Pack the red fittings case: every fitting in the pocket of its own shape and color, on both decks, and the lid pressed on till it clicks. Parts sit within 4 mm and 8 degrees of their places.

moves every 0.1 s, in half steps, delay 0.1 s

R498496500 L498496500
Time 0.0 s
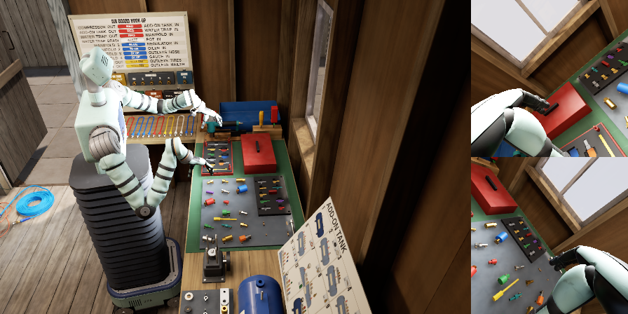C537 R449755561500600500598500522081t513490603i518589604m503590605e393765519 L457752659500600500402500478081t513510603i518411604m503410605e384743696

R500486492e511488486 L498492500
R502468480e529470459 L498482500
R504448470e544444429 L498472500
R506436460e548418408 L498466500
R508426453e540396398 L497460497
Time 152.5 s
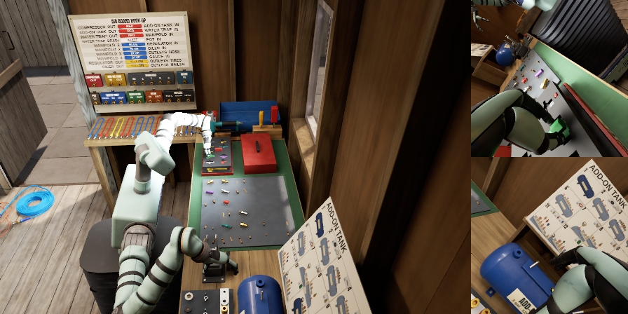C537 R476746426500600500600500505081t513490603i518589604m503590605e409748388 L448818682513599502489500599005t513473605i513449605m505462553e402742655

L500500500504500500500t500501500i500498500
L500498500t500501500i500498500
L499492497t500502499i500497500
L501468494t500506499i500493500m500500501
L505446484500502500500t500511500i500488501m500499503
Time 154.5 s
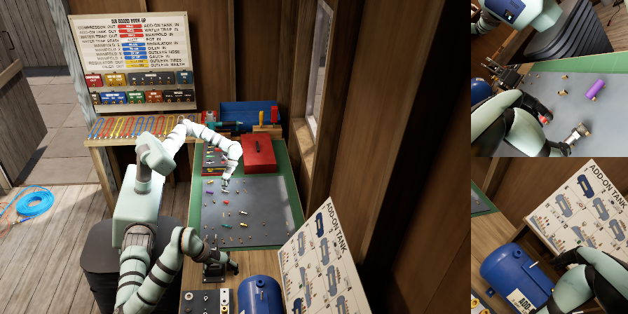C537 R476746427500600500600500505081t513490603i518589604m503590605e409749388 L476822614499600500537500593025t513487605i513435605m505463562e423750652

L497502501
hold
hold
L491510504t500494500i500504501
L485522505500502500500
L488526504
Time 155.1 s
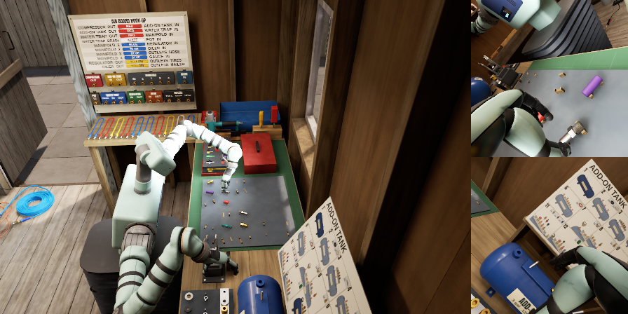C537 R476746426500600500600500505081t513490603i518589604m503590605e409749388 L475824614500600500537500593022t513484605i513437605m505463562e422751652

L491526504t500495500i500506500
L494520501t500496500i500506500
L497512501t500496500i500507500
L498504499t500495500i500506500
Lt500495500i500507500
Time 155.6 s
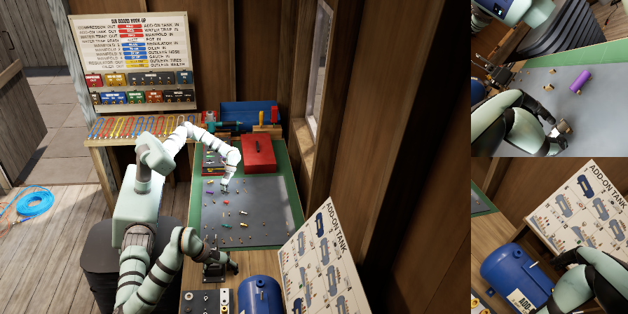C537 R476746427500600500600500505081t513490603i518589604m503590605e409748388 L473830615499600500537500593011t513478605i513445606m505463562e423753652

Lt499495500i500507500
Lt499500500
Lt500494498i501507497
Lt501489496i502511495m500500498
Lt502484495i502513494m500500497
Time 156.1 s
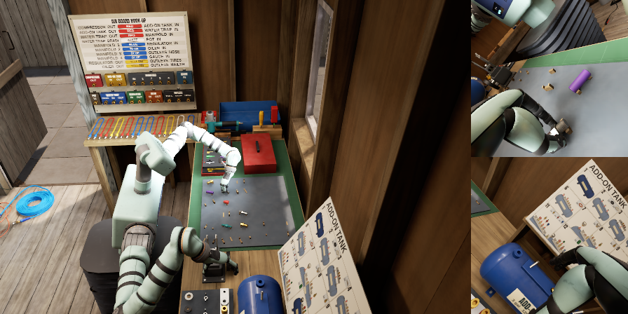C537 R476746426500600500600500505081t513490603i518589604m503590605e409749388 L473830615499600500537500593007t512476605i513450606m505463562e423753652

hold
L497494501m500500497
L497476501
L496454502m500500497
L492432514500494500500
